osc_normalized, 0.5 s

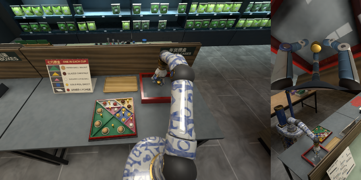R 670 -84 82, 0 -1 -100, 92 38 0, 46, tips 0 -31 146, 27 15 147, -26 15 147. Base. Camera 18 147 750, 65 -3 -76, -5 -100 0

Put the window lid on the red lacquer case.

[0.000, 0.000, 0.000, 0.000, 0.000, 0.000, 0.71, 0.000, 0.065, 0.000, -0.061, -0.038, -0.002, 0.061, -0.037, -0.002, 0.000, 0.000, 0.000]
